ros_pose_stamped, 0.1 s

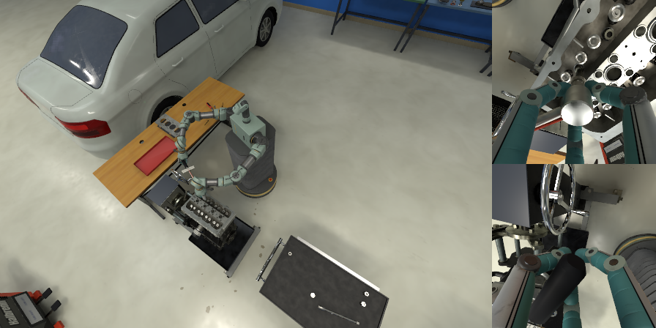R 624 -209 932, 25 4 -97, -96 9 -25, 5, tips 0 -13 147, 8 5 146, -8 -1 145. L 664 195 963, 11 1 -99, 10 99 2, 14, tips 0 24 145, 12 -5 146, -8 -3 145. Base. Camera 654 966 2515, -25 -43 -87, -78 62 -9
right_pose: {position: {x: 0.6241, y: -0.2094, z: 0.9321}, orientation: {x: -0.670, y: 0.731, z: -0.069, w: 0.109}}
right_gripper: {position: 0.0047}
right_thumb: {thumb_x: 0.0000, thumb_y: -0.0129, thumb_z: 0.1472}
right_index: {index_x: 0.0084, index_y: 0.0055, index_z: 0.1464}
right_middle: {middle_x: -0.0080, middle_y: -0.0012, middle_z: 0.1447}
left_pose: {position: {x: 0.6641, y: 0.1948, z: 0.9627}, orientation: {x: 0.052, y: 0.997, z: 0.009, w: 0.056}}
left_gripper: {position: 0.0144}
left_thumb: {thumb_x: 0.0000, thumb_y: 0.0236, thumb_z: 0.1452}
left_index: {index_x: 0.0122, index_y: -0.0048, index_z: 0.1462}
left_middle: {middle_x: -0.0085, middle_y: -0.0031, middle_z: 0.1450}
base: {forward: 0.0000, left: 0.0000, turn_left: 0.000}

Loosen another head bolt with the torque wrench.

right_pose: {position: {x: 0.6547, y: -0.2123, z: 0.9410}, orientation: {x: -0.694, y: 0.707, z: -0.071, w: 0.116}}
right_gripper: {position: 0.0021}
right_thumb: {thumb_x: 0.0000, thumb_y: -0.0069, thumb_z: 0.1446}
right_index: {index_x: 0.0084, index_y: 0.0056, index_z: 0.1464}
right_middle: {middle_x: -0.0083, middle_y: -0.0068, middle_z: 0.1432}
left_pose: {position: {x: 0.6658, y: 0.1944, z: 0.9635}, orientation: {x: 0.018, y: 0.998, z: 0.004, w: 0.060}}
left_gripper: {position: 0.0267}
left_thumb: {thumb_x: -0.0010, thumb_y: -0.0115, thumb_z: 0.1232}
left_index: {index_x: -0.0154, index_y: 0.0182, index_z: 0.1200}
left_middle: {middle_x: 0.0208, middle_y: 0.0209, middle_z: 0.1137}
base: {forward: -0.0001, left: 0.0001, turn_left: 0.000}
